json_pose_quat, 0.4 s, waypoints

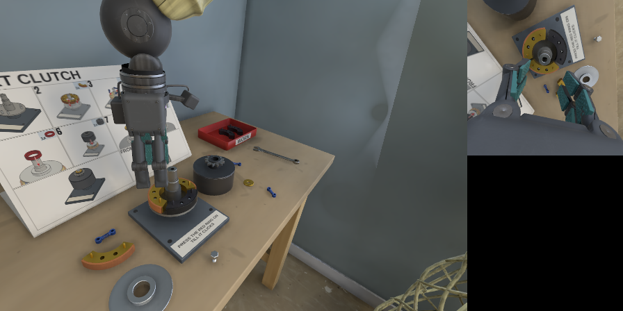R 867 -282 137, 0 -1 -100, -5 100 -1, 63. Camera 804 76 375, -20 -84 -50, -98 18 10
{"arm": {"position": [0.867, -0.282, 0.137], "rotation": [0.003, 0.023, -1.000, 0.003], "gripper": 0.063}}

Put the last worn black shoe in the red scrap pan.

{"arm": {"position": [0.823, -0.267, 0.141], "rotation": [0.004, -0.292, -0.956, 0.004]}}
